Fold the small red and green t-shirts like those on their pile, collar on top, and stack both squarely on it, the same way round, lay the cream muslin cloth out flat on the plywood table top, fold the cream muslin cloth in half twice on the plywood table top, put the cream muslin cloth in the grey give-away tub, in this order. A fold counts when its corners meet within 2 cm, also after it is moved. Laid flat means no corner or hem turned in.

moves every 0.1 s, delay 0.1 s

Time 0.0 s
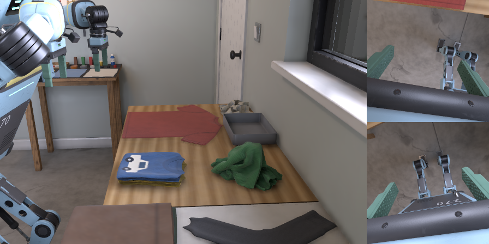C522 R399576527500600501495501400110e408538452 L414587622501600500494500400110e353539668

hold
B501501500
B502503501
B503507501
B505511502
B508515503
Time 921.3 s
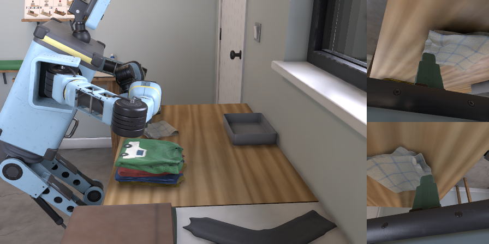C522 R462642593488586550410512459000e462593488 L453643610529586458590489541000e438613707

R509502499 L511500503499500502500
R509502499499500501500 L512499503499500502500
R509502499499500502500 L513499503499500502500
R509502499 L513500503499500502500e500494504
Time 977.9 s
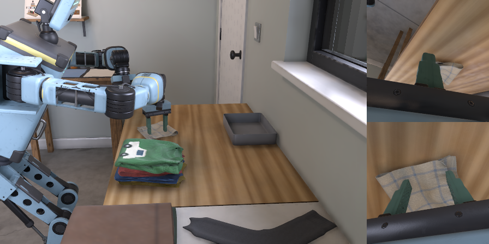C522 R473648597500600500410500457060e449591524 L436633640517591463591500542000e390599727

R495490515
R494494517
R494497517
R495499516
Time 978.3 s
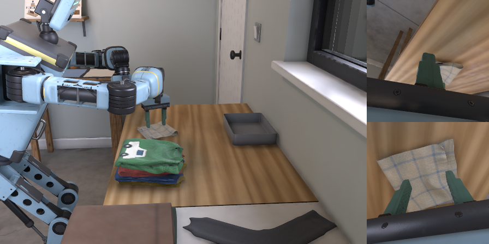C522 R471644603500600500410500457060e450590531 L436633640517591463591500542000e390599727

R495500514
R496500512
R498500507
hold
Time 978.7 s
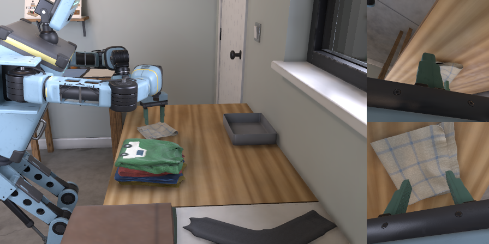C522 R469644609500600499410500457060e450590535 L436633640517591463591500542000e390599727

R500500500
hold
R500500500500500500495
R502502497
R504503494500500500490
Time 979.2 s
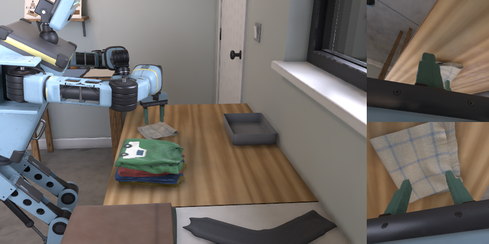C522 R470644609500600499410500457055e450590535 L436633641517591463591500542000e390599727

R505505493
R505507493500500500492
R505509493
R504509493
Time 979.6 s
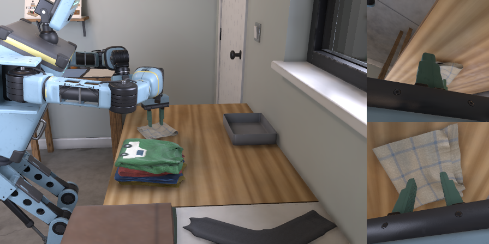C522 R472647606500600499410500457041e450591532 L436633640517591463591500542000e390599727

R503509495
R502509497
R501509498
R501508498
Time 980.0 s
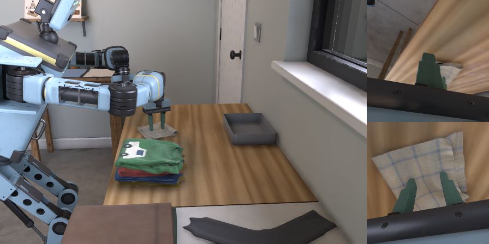C522 R473651604500600499410500457041e450593531 L436633641517591463591500542000e390599727

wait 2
R500500500
hold
R500501500
R500503500
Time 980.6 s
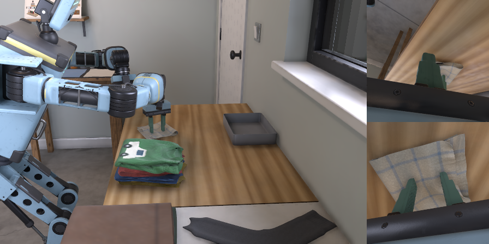C522 R473652604500600499410500457041e450594531 L436633640517591463591500542000e390599727

R500506500
R500507500
R500507500
R499506500500500501497
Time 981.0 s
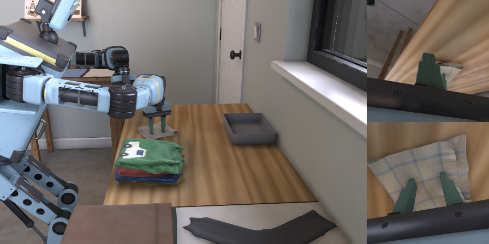C522 R473654604500600500410500457041e449595531 L436633640517591463591500542000e390598727

R499505500500500501509
R499503500
hold
hold
R500502500
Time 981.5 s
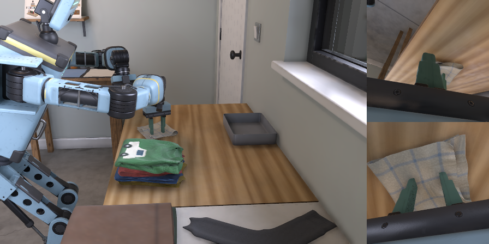C522 R473654604500600500410500457040e449595531 L436633640517591463591500542000e390599727

hold
R499502500500500500496
R499502499
R498503499500500500496
R498502499
R498502498500500501497
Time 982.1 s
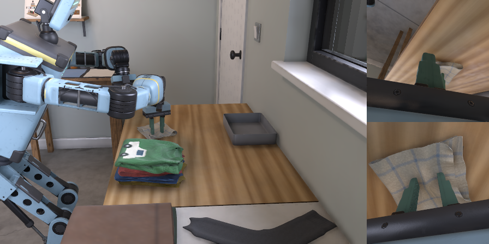C522 R472654604500600500410500457032e449595531 L436633640517591463591500542000e390599727

R497503498
R497502499499500500496
R497502499
R498503499
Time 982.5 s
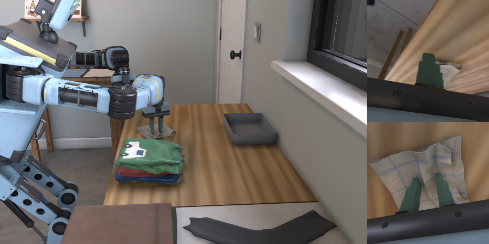C522 R472654603500600499410500457026e449595530 L436633640517591463591500542000e390599727

hold
R498502499
hold
hold
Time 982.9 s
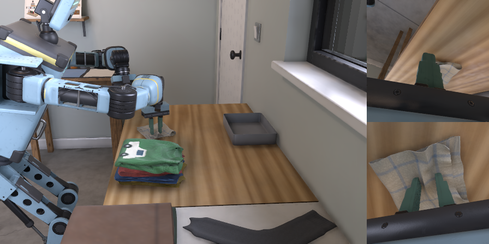C522 R471654603500600499410500457026e449595530 L436633640517591463591500542000e390599727

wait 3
R499503499500500501504
R498503499
R497502498500500500505
hold
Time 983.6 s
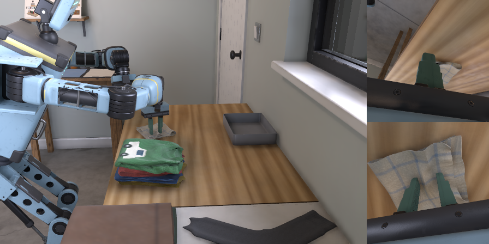C522 R471654603500600500410500457034e449595529 L436633640517591463591500542000e390599727

R498503499500499501503
R497503499
R497502498500500500504
R497502498
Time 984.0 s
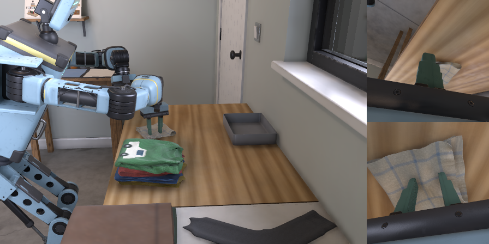C522 R470654603500600500410500457041e449595529 L436633640517591463591500542000e390599727

hold
R498503499
hold
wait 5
R499497499
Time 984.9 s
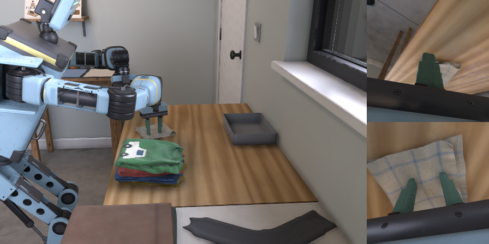C522 R470654602500600500410500457041e449595528 L436633640517591463591500542000e390599727

R499492499
R500487500
R501485501
R503484504
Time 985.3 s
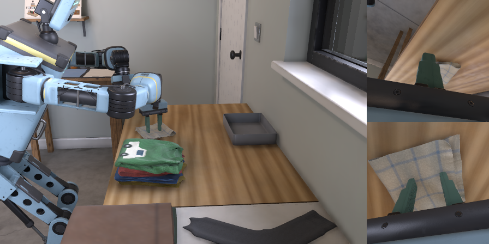C522 R469649602500600500410500457041e449593528 L436633640517591463591500542000e390599727

R505485507499500501500
R508488510
R509491512500500500500
R510494511
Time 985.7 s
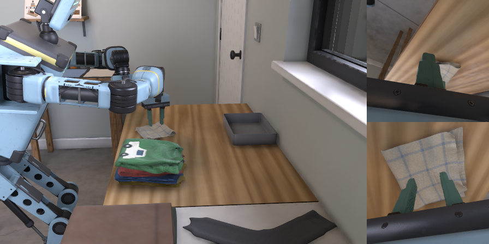C522 R473644606499600499410499457041e450590533 L436633641517591463591500542000e390599727

R510496511
R510498510
R509499509
R506499505
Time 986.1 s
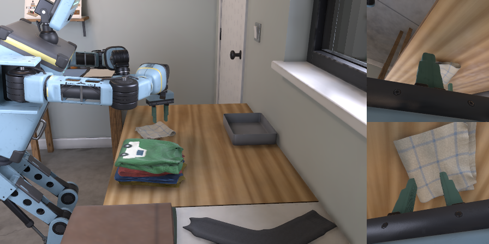C522 R477643610499600499410499457041e450589539 L436633641517591463591500542000e390599727

hold
hold
hold
R499501495500500500503
R497501489500500500504
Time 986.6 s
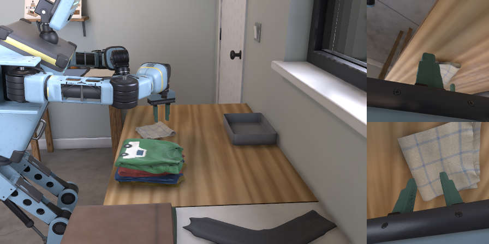C522 R477643611499600499410499457041e450589538 L436633640517591463591500542000e390599727

R496502485
R495502484500500500503
R495503483
R494504483
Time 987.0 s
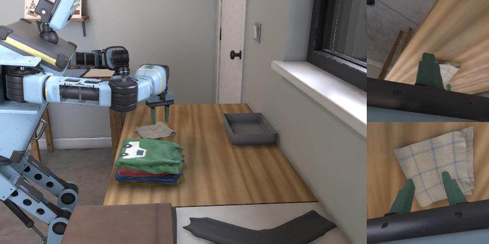C522 R475643604500600500410499457048e450590531 L436633640517591463591500542000e390599727

R494506484
R495506486
R495508487
R495509489500500500503
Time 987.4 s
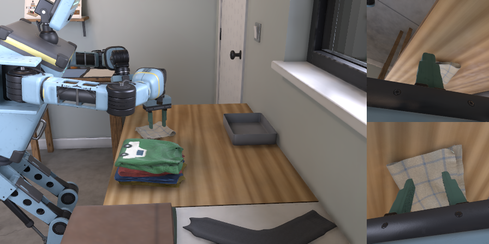C522 R473646597500600500410499457048e449591524 L436633640517591463591500542000e390599727

R496510491
R497510493
R498507496
hold
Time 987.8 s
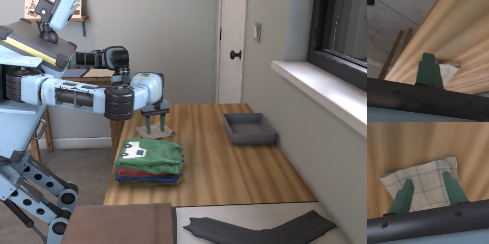C522 R471650594500600500410499457051e448593521 L436633640517591463591500542000e390599727

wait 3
R500501500
R500504500
R500507500
R500507500
